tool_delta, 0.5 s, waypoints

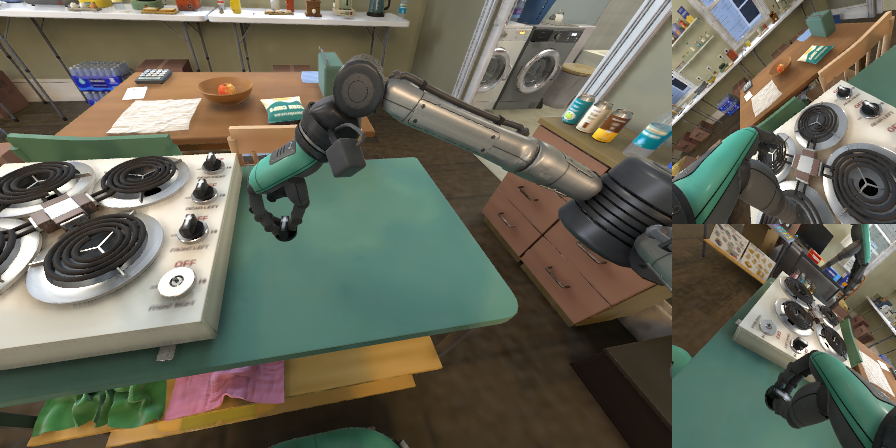R -69 282 261, 3 100 -1, -100 3 -2, 9, tips 15 36 124, 24 59 125, 6 59 125, -10 43 56, -22 42 51. L -444 169 253, 0 100 0, 17 0 -99, 96, tips 15 12 123, 21 -106 124, 4 -106 125, -13 -107 122, -28 -104 102. Base. Head -10 33. Camera 1193, 3 73 68, 100 -4 0

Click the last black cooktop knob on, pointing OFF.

R553611489500500487491t501514495i499493498m500494497r500500500l500500500 L500500500500500500500 B500500500
